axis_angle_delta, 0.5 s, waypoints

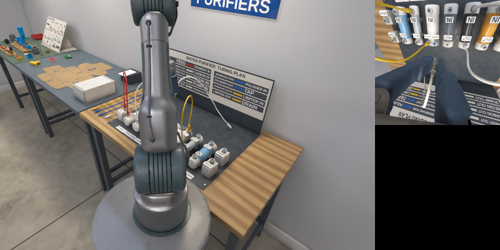R 326 459 255, 24 -17 -95, 1 98 -18, 11. Base. Camera -139 -369 727, 46 68 -57, 84 -53 4

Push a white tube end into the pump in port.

position: -9.0 -1.9 -6.7; rotation: 0.38 -0.85 -0.36 21.0; gripper: 0.0
